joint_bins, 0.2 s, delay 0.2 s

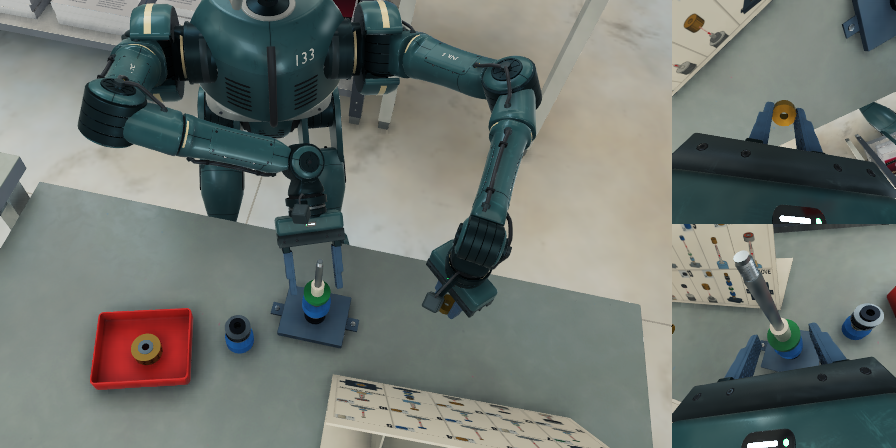R joints 118 6 -111 105 -120 72 106, 510 52 118, 77 7 -63, 8 -100 -1, 67. L joints 119 34 -124 69 118 -85 143, 562 273 115, -1 0 -100, -89 -45 1, 29. Torso joints 246. Base. Camera 964 -27 1037, -53 12 -84, 11 99 7

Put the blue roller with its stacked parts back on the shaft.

132 147 126 153 123 131 134 156 128 128 128 127 128 128 128 46 128 128 128 128
